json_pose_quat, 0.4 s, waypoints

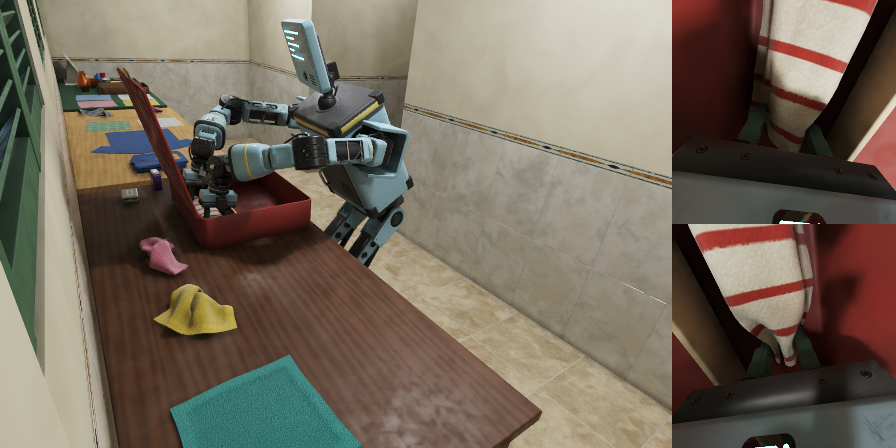R 621 -103 25, 20 -1 -98, 98 1 20, 30. L 620 113 25, 19 1 -98, -98 1 -19, 46. Base. Camera 942 1310 654, -50 -74 -45, -84 53 6
{"right": {"position": [0.621, -0.103, 0.025], "rotation": [0.073, 0.701, 0.706, 0.069], "gripper": 0.030}, "left": {"position": [0.620, 0.113, 0.025], "rotation": [0.071, -0.702, 0.706, -0.064], "gripper": 0.046}, "base": [0.000, 0.000, 0.000]}

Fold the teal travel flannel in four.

{"right": {"position": [0.583, -0.146, 0.175], "rotation": [0.046, 0.703, 0.709, 0.044]}, "left": {"position": [0.581, 0.156, 0.174], "rotation": [0.044, -0.704, 0.708, -0.038]}}
